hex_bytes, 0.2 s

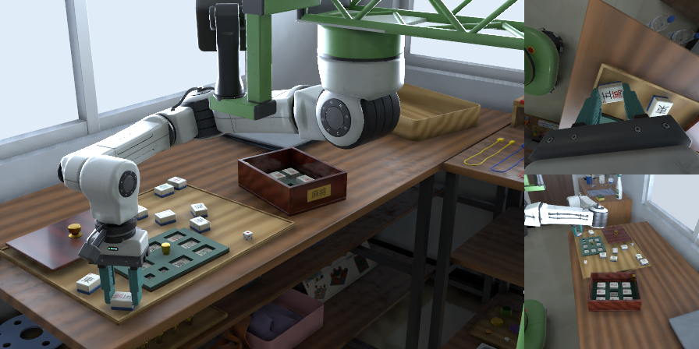R -254 643 1018, 0 100 0, -99 0 13, 39. Base. Camera 675, 0 38 93, 100 1 0

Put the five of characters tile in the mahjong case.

7DF7F6714803800856B3C800800800
